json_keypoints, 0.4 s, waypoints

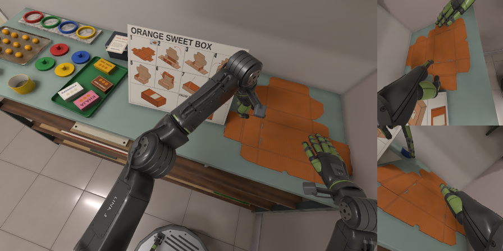R 629 -153 950, 25 6 -97, 94 22 26, 28, tips 55 104 75, 26 140 101, 5 153 102, -18 145 97, -39 120 89. L 635 125 1001, -19 20 -96, -67 69 27, 58, tips 23 -76 100, 27 -144 97, 4 -154 102, -9 -38 59, -21 -38 55. Base. Camera 275 140 1510, 43 19 -89, 51 -86 6
{"right": {"points": [599.1, -160.2, 1066.4, 606.5, -158.3, 944.3, 651.6, -147.6, 956.6], "thumb": [55.1, 103.7, 74.6], "index": [26.2, 140.4, 100.9], "middle": [4.7, 153.2, 102.2], "ring": [-17.8, 145.2, 97.4], "little": [-39.4, 120.1, 88.7]}, "left": {"points": [657.7, 101.7, 1116.4, 608.6, 152.1, 1011.6, 660.7, 98.1, 990.3], "thumb": [23.1, -75.6, 100.4], "index": [26.6, -143.6, 96.6], "middle": [4.2, -153.6, 101.9], "ring": [-9.4, -37.6, 59.2], "little": [-21.1, -37.7, 54.7]}, "base": [0.0, 0.0, 0.000]}

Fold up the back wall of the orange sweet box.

{"right": {"points": [606.7, -139.4, 999.4, 627.1, -134.5, 878.8, 670.9, -124.5, 896.3], "thumb": [55.7, 103.3, 75.3], "index": [26.9, 143.3, 97.5], "middle": [4.8, 153.3, 102.1], "ring": [-17.8, 144.3, 98.0], "little": [-39.9, 122.4, 86.0]}, "left": {"points": [662.9, 106.6, 1039.2, 614.1, 157.3, 934.5, 665.4, 103.3, 913.2], "index": [26.7, -143.5, 96.9], "middle": [4.2, -153.0, 102.3], "ring": [-9.6, -38.1, 59.2], "little": [-20.8, -37.7, 55.1]}, "base": [0.2, -0.1, 0.000]}
